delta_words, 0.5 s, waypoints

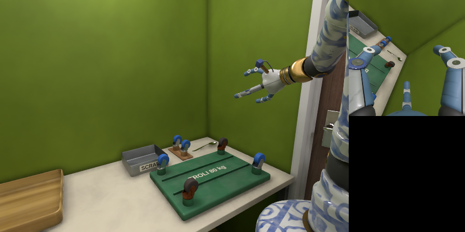R 294 101 752, -49 36 79, 79 -21 58, 123, tips 0 -69 147, 60 35 147, -60 35 147. Base. Camera 486, -1 25 97, 100 4 0

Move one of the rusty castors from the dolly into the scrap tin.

R left 12 down 110 away 50 tipnear 12 cw 1 tipright 6 close 28t500512500i486493500m514492500 B500500500
